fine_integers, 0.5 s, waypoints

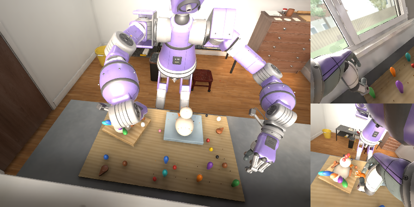R 526 -161 211, -8 -25 -97, -95 32 0, 6, tips 18 31 107, 18 59 109, 7 45 65, -10 42 58. L 628 279 158, 31 -32 -90, -87 29 -40, 26, tips 17 -18 106, 16 -75 108, 6 -43 74, -10 -40 66. Base. Camera 911 -11 728, -69 -10 -72, -14 99 0
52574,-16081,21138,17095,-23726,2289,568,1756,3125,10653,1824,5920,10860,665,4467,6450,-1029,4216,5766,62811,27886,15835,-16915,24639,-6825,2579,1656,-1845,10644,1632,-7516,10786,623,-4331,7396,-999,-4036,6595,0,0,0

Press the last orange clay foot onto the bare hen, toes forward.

51293,-4621,17630,9455,-27334,1187,0,1743,3243,10489,1917,5378,10617,667,4474,6449,-1027,4219,5759,62816,27898,15844,-16914,24637,-6829,2631,1628,-1784,10655,1623,-7567,10778,625,-4331,7406,-999,-4043,6544,1,-2,0
